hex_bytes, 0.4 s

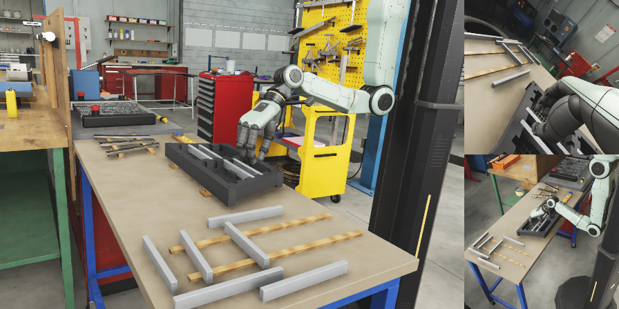R 84 292 1006, -6 100 -2, -73 -6 -68, 23, tips 20 35 148, 31 77 150, 9 77 150, -13 49 78. Base. Camera 398, 1 28 96, 100 -5 0

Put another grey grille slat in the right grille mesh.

98192A7F47FD85649ECB3800800800800800800800800800800800800800800800
